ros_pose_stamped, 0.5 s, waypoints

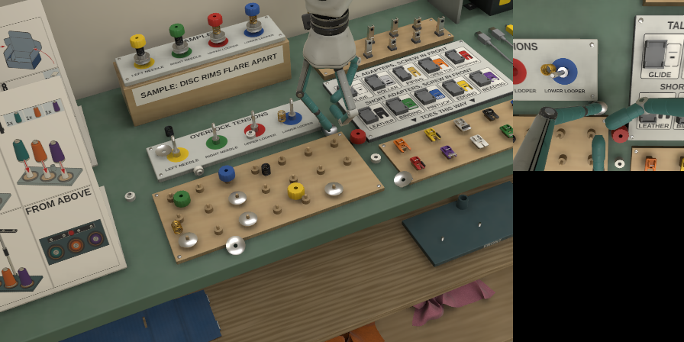R 115 -694 10, 1 0 -100, -93 37 -1, 9, tips 0 -1 200, 13 8 146, -14 8 146. Base. Camera 368 112 732, -10 -71 -70, -97 22 -9
pose: {position: {x: 0.1148, y: -0.6937, z: 0.0104}, orientation: {x: -0.562, y: 0.827, z: -0.003, w: 0.002}}
gripper: {position: 0.0087}
thumb: {thumb_x: 0.0000, thumb_y: -0.0008, thumb_z: 0.1997}
index: {index_x: 0.0134, index_y: 0.0077, index_z: 0.1463}
middle: {middle_x: -0.0137, middle_y: 0.0081, middle_z: 0.1460}
base: {forward: 0.0000, left: 0.0000, turn_left: 0.000}

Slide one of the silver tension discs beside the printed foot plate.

pose: {position: {x: 0.1055, y: -0.7258, z: 0.0072}, orientation: {x: -0.561, y: 0.828, z: -0.002, w: 0.000}}
gripper: {position: 0.0091}
thumb: {thumb_x: 0.0000, thumb_y: -0.0009, thumb_z: 0.2006}
index: {index_x: 0.0135, index_y: 0.0077, index_z: 0.1462}
middle: {middle_x: -0.0138, middle_y: 0.0082, middle_z: 0.1459}
